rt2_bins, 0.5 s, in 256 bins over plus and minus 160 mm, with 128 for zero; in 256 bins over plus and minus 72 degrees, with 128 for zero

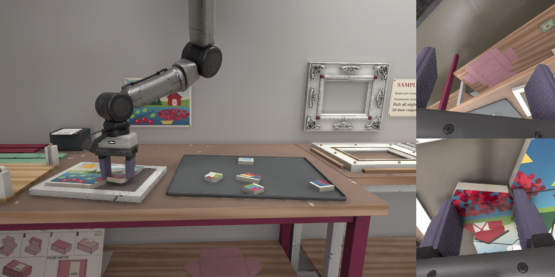R 204 -362 43, 0 0 -100, 64 -77 0, 55. L 525 -64 276, 0 0 -100, 0 -100 0, 94. Base. Camera 530 309 292, -68 -70 -21, -71 70 1

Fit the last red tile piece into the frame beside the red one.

0 128 127 126 128 128 128 66 128 128 128 128 128 128 0 128 128 128
